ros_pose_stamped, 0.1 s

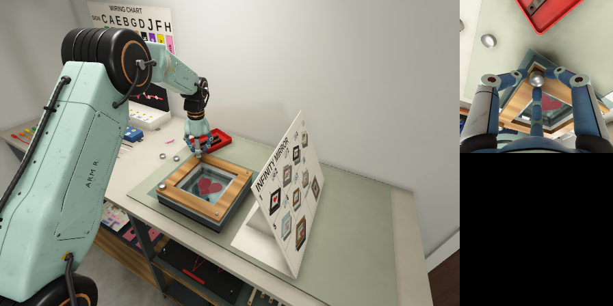R 538 -187 935, -1 -1 -100, -49 -87 1, 34, tips 0 -25 146, 23 12 146, -21 14 146. Base. Camera -141 -247 1445, 79 -7 -61, -7 -100 3
pose: {position: {x: 0.5379, y: -0.1870, z: 0.9347}, orientation: {x: 0.967, y: -0.255, z: -0.003, w: 0.004}}
gripper: {position: 0.0344}
thumb: {thumb_x: 0.0000, thumb_y: -0.0252, thumb_z: 0.1464}
index: {index_x: 0.0225, index_y: 0.0116, index_z: 0.1465}
middle: {middle_x: -0.0210, middle_y: 0.0137, middle_z: 0.1462}
base: {forward: 0.0000, left: 0.0000, turn_left: 0.000}

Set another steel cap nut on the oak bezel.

pose: {position: {x: 0.5387, y: -0.1858, z: 0.9511}, orientation: {x: 0.970, y: -0.244, z: -0.003, w: 0.004}}
gripper: {position: 0.0347}
thumb: {thumb_x: 0.0000, thumb_y: -0.0253, thumb_z: 0.1469}
index: {index_x: 0.0230, index_y: 0.0122, index_z: 0.1463}
middle: {middle_x: -0.0213, middle_y: 0.0132, middle_z: 0.1465}
base: {forward: -0.0001, left: -0.0001, turn_left: 0.000}
